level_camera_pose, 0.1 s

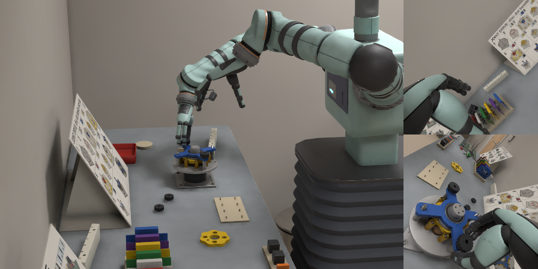R -49 743 2008, 1 100 1, -30 1 -96, 33, tips 13 16 104, 18 62 105, 4 62 105. L 44 455 1466, 0 100 0, 99 0 11, 81, tips 13 10 103, 18 -89 104, 3 -90 105. Base. Camera 859, 0 34 94, 100 0 0
R488686752501600501470501404033t500500500i500500500m500500500 L511614616500600500599500511081t500500500i500500500m500500500 B500500500

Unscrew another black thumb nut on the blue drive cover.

R488686752500600501436501423032t500500501
